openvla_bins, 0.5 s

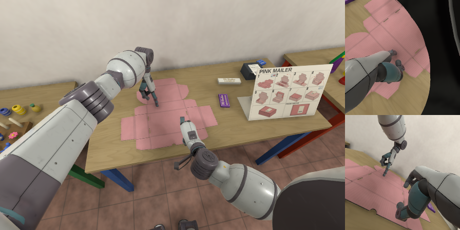R 58 84 769, -8 7 99, -15 -99 6, 35, tips 23 20 140, 23 96 141, 8 54 93. L -208 -116 934, -65 56 51, -76 -50 -42, 0, tips 43 -102 107, 38 -179 117, 8 -50 80. Base. Head -9 54. Camera 1532, 0 -59 -81

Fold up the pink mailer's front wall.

131 143 139 92 132 123 75 128 128 128 128 128 128 128 128 128 128 128 128 128 128 128 0 128 128 128 128 126 127 128 128 128 128 128 128 128 128
